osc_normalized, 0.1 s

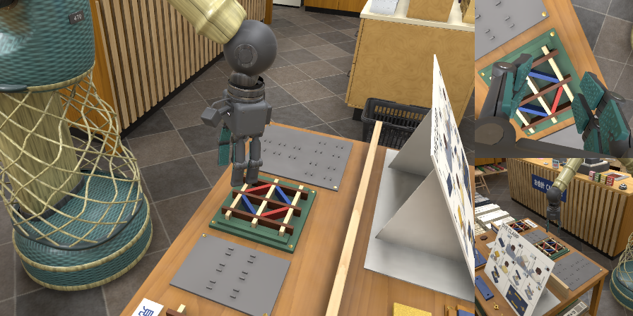R 848 -366 118, -5 -7 -100, -69 72 -1, 60. Camera 1062 -937 575, -28 76 -58, 93 36 2

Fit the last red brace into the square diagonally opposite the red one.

[-0.034, 0.001, 0.017, 0.025, -0.032, 0.000, -0.07]
